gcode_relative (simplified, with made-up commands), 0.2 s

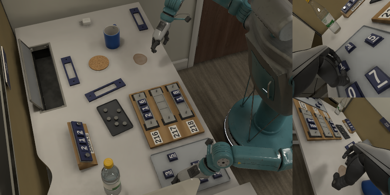R 597 -260 93, 0 0 -100, 87 50 0, 35, tips 15 12 111, 15 82 112, 6 44 74. L 730 372 5, 0 -1 -100, -100 1 0, 14, tips 17 -26 106, 18 -67 107, 6 -44 69. Base. Camera 1051 833 1228, -21 -58 -79, -94 33 0

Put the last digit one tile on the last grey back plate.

T2 G91 G1 X-0.1 Y0.1 Z7.5 A0.0 B0.0 C0.0 S0.0
T2 M100 (middle) 0.0 -0.1 -1.8
